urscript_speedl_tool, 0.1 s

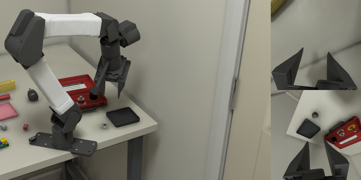R -59 716 1246, 6 94 35, -98 -1 19, 47. L -628 713 1566, 2 100 -4, -98 3 19, 75. Camera 1623, 1 49 87, 100 -3 0

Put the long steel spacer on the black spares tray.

speedl(in_tool([-0.128, 0.202, 0.084, -0.07, -0.35, -0.11]), a=5) # right
rq_move(95) # right
speedl(in_tool([0.000, 0.000, 0.000, 0.00, 0.00, 0.00]), a=5) # left
rq_move(0) # left
